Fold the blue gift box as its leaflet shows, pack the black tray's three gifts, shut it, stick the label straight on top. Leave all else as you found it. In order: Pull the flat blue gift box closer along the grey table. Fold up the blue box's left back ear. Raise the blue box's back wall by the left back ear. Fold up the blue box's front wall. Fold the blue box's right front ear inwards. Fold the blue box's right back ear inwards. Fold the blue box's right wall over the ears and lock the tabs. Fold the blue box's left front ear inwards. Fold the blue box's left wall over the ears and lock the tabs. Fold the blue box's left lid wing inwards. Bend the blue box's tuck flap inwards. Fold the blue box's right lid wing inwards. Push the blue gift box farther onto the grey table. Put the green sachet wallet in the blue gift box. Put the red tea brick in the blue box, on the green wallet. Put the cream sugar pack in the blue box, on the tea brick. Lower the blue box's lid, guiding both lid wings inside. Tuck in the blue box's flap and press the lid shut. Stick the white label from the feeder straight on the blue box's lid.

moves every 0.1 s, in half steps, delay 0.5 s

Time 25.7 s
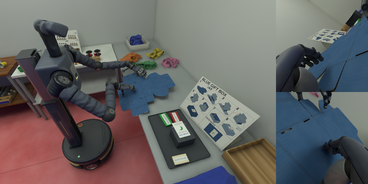C541 R473710494529595508584470546096t515487623i521606624m504606626r487607622l472604602e447673398 L506700541563568462465568564074t515498624i521409626m504408625r488408622l472407608e394678561

R509498504488500534500 L505490486515510540500i500504500m500505500r500505500l501505501
R509500502486500535500 L507488480521512540500t500499500m500505500r500505500l500505501
R507504502487500530500t499500500 L510484468527516538500i500504500m500505500r500505500l500506500
R504512501490500525500t499499500m501501500 L512482458533520533500i500504500m500505500r500505500l500506500
R502518499492500517500 L511484447541520520500i500504500m500505500r500505500l500505500
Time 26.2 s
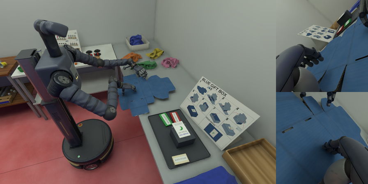C541 R474710494513599503587487547096t516489623i521606624m504606626r487607622l472604602e449671399 L506702540545580461457558570074t515498624i521409626m504408625r488408622l472407608e399672563

L509490442546520509500i500504500m500505500r500505500l500505500
Rm501502502 L508500442546522500500i500504500m500505500r500505500l500506500
Rm502503502 L508508444540520494500i500505500m500505500r500505500l500505500
L508518450530512488500i500505500m500505500r500505500l500505500
L508524459519504485500i500505500m500505500r500505500l500505500
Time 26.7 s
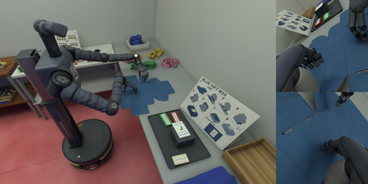C541 R475707495489599495588512547096t515488623i521606624m503605624r487607622l472604602e453667405 L507698533512597480455523586068t514499624i521415626m504417625r488416622l473417609e414656561

Rm502504502 L506530467508502483500i500506500m500505500r500505500l500505500
L506532476502502485500i500506500m500505500r500505500l500505500
L505530486497500490500i500506500m500505500r500505500l500505500
R497522497496498509500m502505501 L503522497495500497500i500506500m500505500r500505500l500505500
L502498514497500503500i500506500m500506500r500505500l500505500
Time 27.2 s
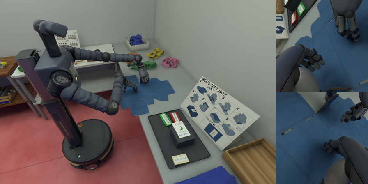C541 R475707495490599494588512546096t515488623i521606624m504605625r487607622l472604602e453666406 L508700520515598513468492594061t515499624i521422626m504424626r488424622l473425609e420651555

R498524499 L497476530500500508500i500506500m500506500r500505500l500505500
L495466543497500513500i500506500m500506500r500505500l500505500
Rm502505500 L494472547494498518500i500506500m500506500r500505500l500505500
L496482547490496517500i500506500m500506500r500505500l500505500e506474509
Rm502506500 L499490544488494516500i500506499m500506499r500505500l500505500
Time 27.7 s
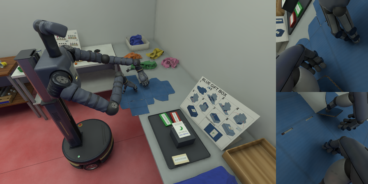C541 R475707495490599494588512547096t515488623i521606624m504605626r487607622l472604602e453666406 L509705516524596514468494595052t514498624i521431626m504432626r488432622l472433609e418657555

L505498534484496519500i500507499m500506499r500505500l500505500
L509504520483498521500i500506500m500505500r500505500l500505500
L510504508488500516500m500504500r500505500
Li500504500m500504500r500505500
L502502501t500487500i500504498m500501499r500504500
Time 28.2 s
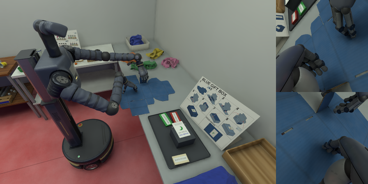C541 R475707495490599495588512547096t515488623i521606624m504605625r487607622l472604602e453666406 L506698526512599509467495594041t515497624i521440626m504441626r488439622l472441609e419651557

Rm502507500 Lt500492500i500502500m500501500
Lt500487500
Lt500487500
Lt500487500m500501500
Lt500488500
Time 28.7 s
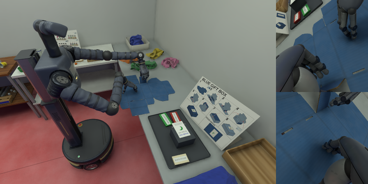C541 R475707495490599495588512547096t515488623i521606624m504606625r487607622l472604602e453666406 L507698529500600500466500594034t515497624i521448626m504449625r488447622l472446609e425646551

Lt500490500
Lt500490500
Lt500492500
Lt500492500
Rm502508499 L505504503t500492498i500505499m500501500r500505500l500505500
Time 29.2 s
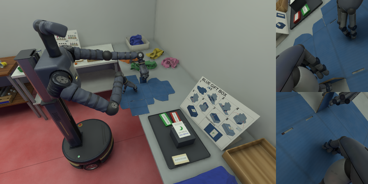C541 R475707495490599494588512546096t515488623i521606624m504606625r487607622l472604602e453666406 L507698529500600500466500594013t515478625i521449626m504449625r488449622l472447609e424646552

L507506504t502482494i499510496m500504498r500503499
Lt503473488i499515493m501507496r501505497
Rm502506500 Lt503472487m501507496r501507497l501501500
Lt503470487i500512494m500508496r501505498
Rm502503501 Lm500507497r501504498
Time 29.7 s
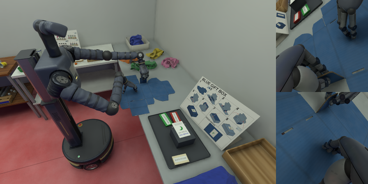C541 R475707495490599494588512546096t515488623i521606624m504606625r487607622l472604602e453666406 L507698530500600500466500594002t515467625i521449626m504450625r488448622l472447609e424646552

Rm502502501 L500502500501500498500m500506498r501505498
L487496499504498493500t504471488m501507497
Rm501502501 L472490495509496487500
Rm501502501 L462490489510496485500
Rm500502501 L459492484510498483500
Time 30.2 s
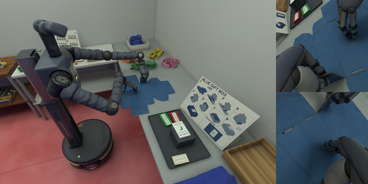C541 R475707495490599494588512547096t515488623i521606624m504610624r487607622l472604602e453667406 L507698530500600500466500594000t514466624i519454624m504452624r487450622l472451609e425646551

Rm500504501 L459496480510498483500
Rm499506501 L459500478510496483500
L460506475510498483500e454512539
Rm498511500 L460514475510498483500
R502524493m498514499 L463522477507498488500
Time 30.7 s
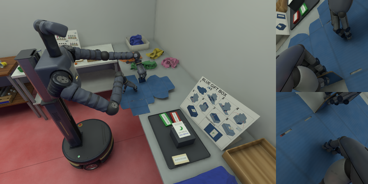C541 R475707495490599495587512547096t515488623i521606624m506605625r487607622l472604602e453666406 L501697529510599507465497594000t514465624i520453624m503452625r487450622l472451609e416652562

Rm497515499 L468534480507498494500t506472488i499515493
Rm497516498 L476544486503498503500
Rm497516498 L483554490500498508500t508473489i499518492m502507496
Rm496516498 L491564496499500511500
Rm496516498 L499570502t505473489i497518492m501506497
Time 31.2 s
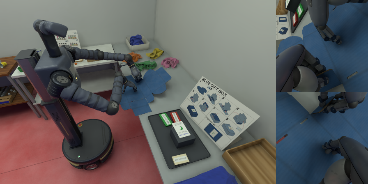C541 R474707496489599495587512548096t515488623i521606624m506600626r487607622l472604602e453667406 L492697524527595518462494592000t512464624i520452625m503452625r487452622l472451609e403656573

L506570507
Rm497511498 L508562506t499473488m500503499r500501500
Rm498507498 L505544503t501473488m501503498
Rm499505499 L503544505
Rm499503499
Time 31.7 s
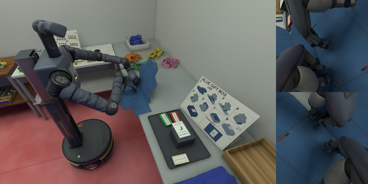C541 R473707495489599495587512548096t515488623i521606624m504607626r487607622l472604602e453667406 L486705521526594520461492592000t517464624i520450626m505454623r488455620l472451609e399660574

Rm499501500
R507518496499500502500i500497501m500497501r500497500l500498501e500498494
R495504489509494485500t500505502i500495502m501493502e496502468
R474488480518488466500t500511503i500491503m501490502r500495500l500497502
R441480466526490456500t500520504i500487503m501489501r500497500
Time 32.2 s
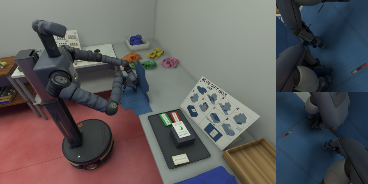C541 R473707495489599495587512548096t515488623i521606624m503613624r487607622l472604602e453667406 L487709521528594519461493592000t518464624i520451625m505456623r488456620l476452609e398662573

R418486455530496455500t500518503i500488502m500492501r500495500l500496502
R418504455530498455500t500497498i500502498m500496499r500497500l500497501
R437520465530498457500t500491498i500508498m500501499r500496500l500497502e438540436
R470540481525498462500t500501500i500502500m500498500r500497500l500498501e446530452
R505548497519498470500t500500499i500498499m500495500r500495500l500496502e462522473
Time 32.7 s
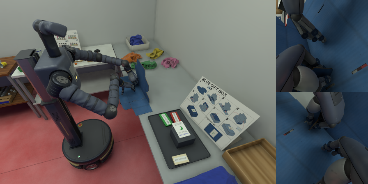C541 R470705492507600504585492553092t515495625i521599626m504605626r488602622l472602604e451668399 L487709521527594519461493592000t518465624i520451625m505456623r488456620l476452609e398662573

R540538512510498483500t500500499i500498499r500496500l501500500e490506492
R558512518503498497500i500496499m500495500r500495500l500496502e514490507
R543474514495500512500t500500499m500495500r500496500e530476511
R520448507489500520500t500499500i500495500m500495500r500495500l500495502e539470515
R523436510485500523500i500496500m500495500r500496500l501496501e547462523
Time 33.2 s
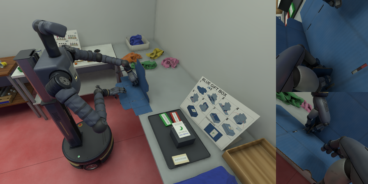C541 R455708484543586528572449546081t515502626i521596627m504599625r488597622l472597606e437678381 L487709521527594519461493592000t518465624i520451625m505456623r488456620l476452609e398662573

R539440515484500525500i500496500m500495500r500495500l501496501e551456530
R557448520482500525500t500504501i500496500m500495500l500496501e553450536
R568462523482500525500i500496500m500495500r500495500l500495500e549450539
R576480528485500523500t500505501i500496500m500495500e540456535
R577498527490500517500i500496500m500495500r500495500l500496500
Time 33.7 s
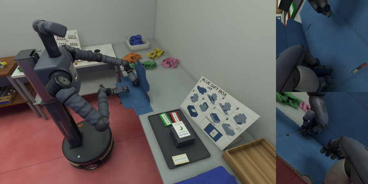C541 R463704486540588526574452548080t515495624i521590626m504590625r488589622l472592608e440675381 L487709521528594519461493592000t519464624i520451625m505456622r488456620l476452609e398662573

R570514521494500510500i500496500m500495500r500496500l500497500
R555522514t499505501i500495500m500495500r500495500l500495500
R540526510i500495500
R521522503t498513502i500497499m500499499r500496500l500496500
R484504486499496498500t499518502i500497499m500499499
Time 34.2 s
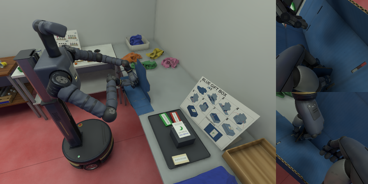C541 R476695491520597513581476553077t516491623i521584626m504583625r488583622l473584609e452664390 L487709521528594519461493592000t519464624i520451625m505456622r488456620l475452609e399662573

R452488467501492496500t499512502i500501500m500501500
R443488447506488492500t498509501i500499500m500499500r500497500l500497500e481496427
R447498433508482490500t498506500i500498500m500498500r500497500l500497500
R455514425511476487500t499506500i500496500m500497500
R466526420511474489500t500507500i500496500r500501500l500503500
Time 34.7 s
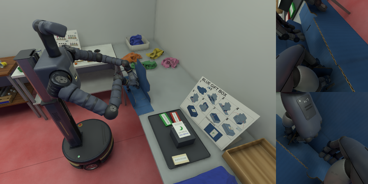C541 R484697493517598512582479553068t517495624i521577625m504577625r488577622l473578609e454662394 L487709521528594519461493592000t519464624i520451625m505456622r488456620l475452609e399662573

R487530419503478497500t500508500i500496500m500498500r500504500l500504500
R508526419495484505500t500509499i500496500l500504500
R527524423487490514500t499504499i500504500m500502500
R533522429482494517500t499503499e495436458
R524514458487498514500
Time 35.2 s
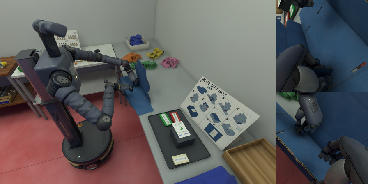C541 R470696477525594522570467563052t516508625i521574625m504575625r488573622l473575609e447661373 L487709521527594519461493592000t519464624i520451625m505456622r488456620l475452609e399662573

R513508486
hold
hold
hold
hold
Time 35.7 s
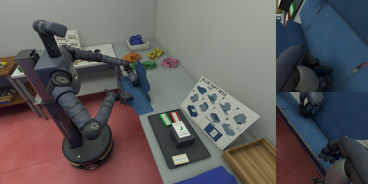C541 R473702457515597517565477573044t515516624i521576625m504576625r488577622l473579609e439649353 L487709521527594519461493592000t519464624i520451625m505456622r488456620l475452609e399662573

R507504504
R510508506
R510508506
hold
R507504502
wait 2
R523498500503494497500
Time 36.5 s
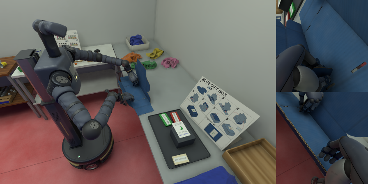C541 R473702456514598516565479573044t515517624i521576625m504576625r488577622l473579609e439647352 L487709521528594519461493592000t519464624i520451625m505456622r488456620l475452609e399662573

R548488500509488494500
R558472508515480488500
R549460522525474483500
R536462542520470489500
R523474564502470499500
R510488578484470508500e582432576
R496506580471470514500t501504500e585424595
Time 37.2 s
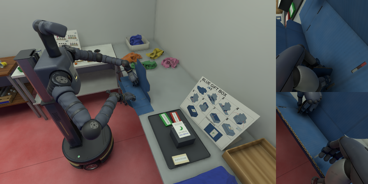C541 R477701456516597519561475575044t515517624i521576625m504576625r488577622l473579609e439646351 L487709521528594519461493592000t519464624i520451625m505456622r488456620l475452609e399662573

R483520571464472514500t502504500
R468532560462472512500t502504500
R466536544468476511500t502503500
R474532527477482508500t502503500r500499500l500499500
R496506507492496502500t501504500i500499500r500498500l500497500
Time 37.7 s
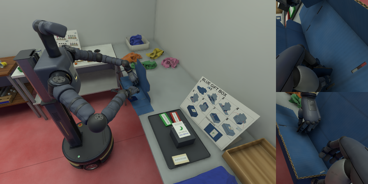C541 R484693469514594530539467586047t514514624i521576625m504576625r488577622l473579609e449636359 L487709521527594519461493592000t519465624i520451625m505456622r488456620l475452609e398662573

R521472486512510497500t501512499i500495500m500497500r500495500l500495500
R536446472524518496500t502518496i500490499m500495499
R536436470524518496500t502526493i500486498m500492499
R533440469522518496500t502521493i500487497m500492498
R536450466522520496500t499487503i500504501m500500501
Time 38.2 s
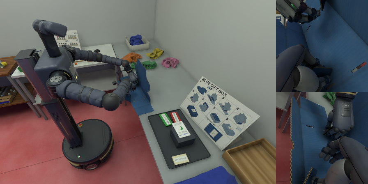C541 R476699481501600503519497598044t515518624i521576625m504576625r488577622l473579609e462626381 L487709521528594519461493592000t519464624i520451625m505456622r488456620l475452609e399662573

R548478456518526499500
R562516446516532506500e470520458
R572542442515536510500e472528464
R575548441515536510500e474536472
R575548441515538509500e475538476
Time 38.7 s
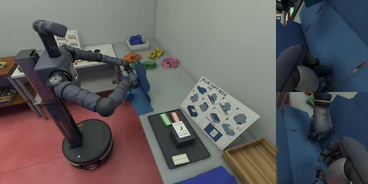C541 R482686475506598519531480593007t517543619i521562623m504569624r488572622l473574609e456624368 L487709521528594519461493592000t519464624i520451625m505456622r488456620l475452609e399662573

R575548441515538509500e476542481
R577544453515532509500e489538497
R581540468512526507500e503528512
R581532493505518505500
R579524516
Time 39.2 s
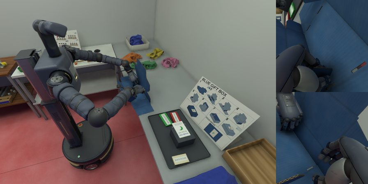C541 R497688461510594532557468576033t515523624i521571625m504571625r488572622l473574609e449630357 L487709521528594519461493592000t519464624i520451625m505456622r488456620l475452609e399662573

R561516521500502500500
R532508512
hold
hold
R503506505
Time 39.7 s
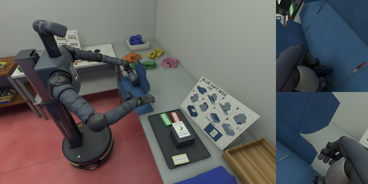C541 R516697451513591539576466554033t515523624i521571625m504571625r488572622l473574609e448638358 L487709521528594519461493592000t519464624i520451625m505456622r488456620l475452609e399662573

R495508526
R479512545i500501500r500498500l500498500
R458510538496502501500t500505500i500498500m500499500
R445506519492506500500t500503500m500497500r500497500l500497500
R439502512489510499500t500505500m500499500r500496500l500496500
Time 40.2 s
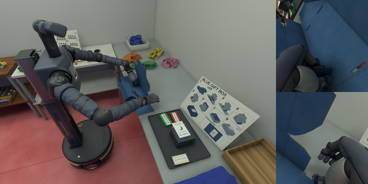C541 R523699453514591539577465554033t515523624i521571625m504571625r488572622l473574609e452636364 L487709521528594519461493592000t519465624i520451625m505456622r488456620l475452609e399662573

R437502521487512497500t501510498i500494499m500498500l500496500
R444502540485516498500t502518495i500490498m500496499e499530519
R455502555484522496500t502518494i500490497m500496498e514536546
R468504566492530484500t501517494i500488497m500493498r500497500l500497500e512558567
R482508571501534471500t501513495i500490497m500493498r500495500l500496500e501578581
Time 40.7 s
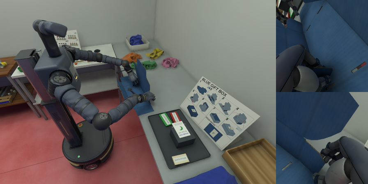C541 R514699460515592536578467553030t515526624i521570625m504570625r488570622l472572609e449646363 L487709521528594519461493592000t519464624i520451625m505456622r488456620l475452609e399662573

R490510579508528467500m500494499l500495500e497578590
R499510581508522469500t500504499i500495499m500496500r500496500l500496500e496564588
R511508565506514476500t500505499i500494499r500496500l500496500
R520504544502508485500t500504499m500498500r500499500l500499500
R529484507498500501500i500493499m500498500
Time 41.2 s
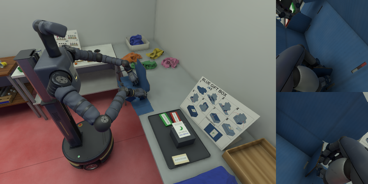C541 R501699468527594522585466541001t517546618i520559623m504565623r488566622l472568609e448657369 L487709521527594519461493592000t519465624i520451625m505456622r488456620l475452609e399662573

R531458475494490516500t500503499
R521436453492484525500t500499501i500497499m500501501r500501500l500501500
R502428446492482525500t499488504i500504501m500505502r500503500l500504500e518424429
R483442434495482514500t499481504i500509501m500509502r500505500l500506500e498434414
R471466421498486499500t499484504i500507501m500506502r500504500l500504500
